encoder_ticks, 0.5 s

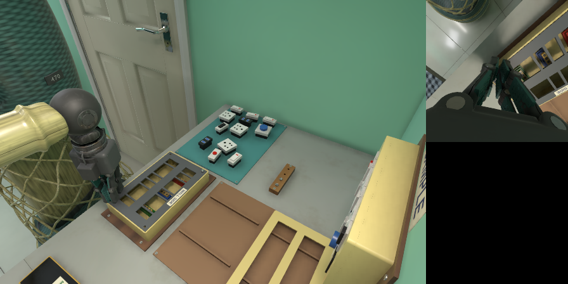R joints 92 61 83 134 -93 -84 -33, 528 -207 839, -1 2 -100, 96 28 0, 7. Torso joints 561. Camera 924 -485 1321, -31 70 -64, 93 37 -4
3090,2739,2989,3569,993,1087,1672,7,561

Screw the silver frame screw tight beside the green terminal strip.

3082,2738,2997,3553,977,1088,2344,0,561
